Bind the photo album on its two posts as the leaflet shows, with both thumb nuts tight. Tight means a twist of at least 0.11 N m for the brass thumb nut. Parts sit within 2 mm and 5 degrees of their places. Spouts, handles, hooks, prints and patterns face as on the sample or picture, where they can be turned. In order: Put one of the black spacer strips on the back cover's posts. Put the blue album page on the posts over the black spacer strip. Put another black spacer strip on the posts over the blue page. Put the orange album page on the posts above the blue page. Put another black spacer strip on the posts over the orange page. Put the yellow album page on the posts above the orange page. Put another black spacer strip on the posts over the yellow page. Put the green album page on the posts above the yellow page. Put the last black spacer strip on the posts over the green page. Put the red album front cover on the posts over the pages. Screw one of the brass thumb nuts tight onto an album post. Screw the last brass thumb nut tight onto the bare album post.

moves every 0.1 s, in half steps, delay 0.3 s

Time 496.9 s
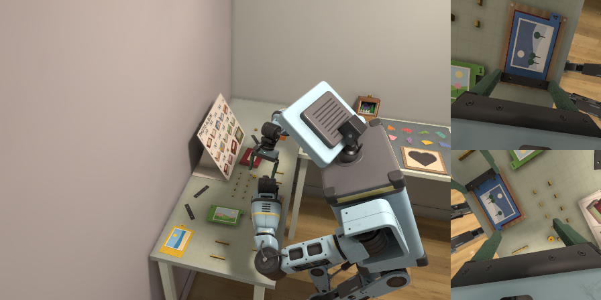C538 R541779558483594471414500551107e608729626 L543795513508596527596500472099e537763424

L500504500500498500500
L500506500
L500506500
L500506500
L500506500
L500506500
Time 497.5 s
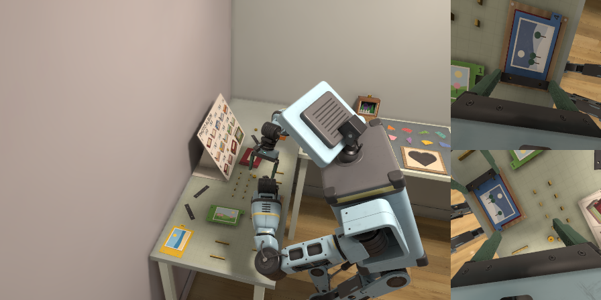C538 R541779558483594471414500551107e608729626 L543796513508596527596500473099e538764424

L500508500
L500508500
L500508500
L500508500
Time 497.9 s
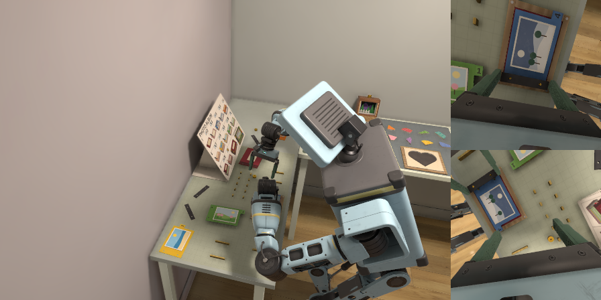C538 R541779558483594471414500551107e608729626 L544797513508596527596500473099e538764424

L500510500
L500510500
L500510500
L500508500
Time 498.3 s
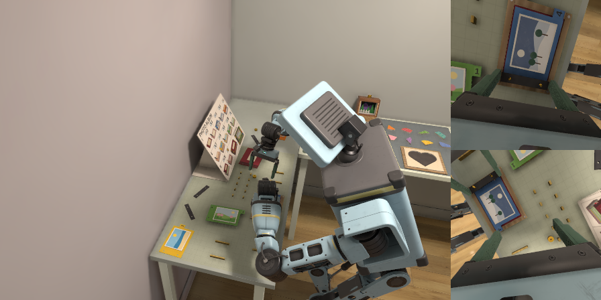C538 R541779558483594471414500551107e608729626 L544799513508596527596500473099e538765424

L500508500
L500508500
L500508500
hold
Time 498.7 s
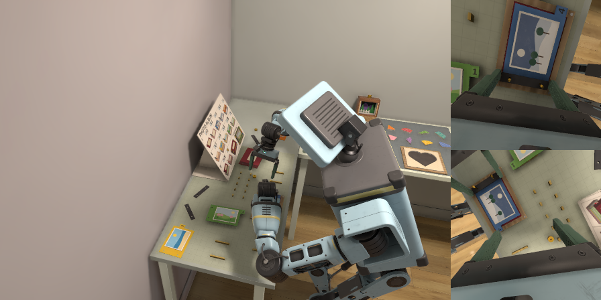C538 R541779558483594471414500551107e608729626 L544801513508596527596500473099e539766423

hold
L500500500
hold
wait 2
L500500500500500500509
